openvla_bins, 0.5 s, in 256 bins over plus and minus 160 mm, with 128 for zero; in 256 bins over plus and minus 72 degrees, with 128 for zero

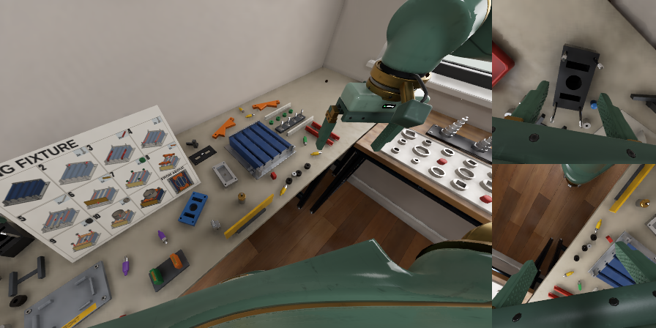R 221 -43 352, 0 61 79, -100 -3 2, 110. L -721 186 446, 1 61 80, 44 -72 54, 68. Base. Camera 551, 0 -61 -80

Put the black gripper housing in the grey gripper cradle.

128 128 128 128 128 128 255 128 148 154 128 128 128 158 128 128 128
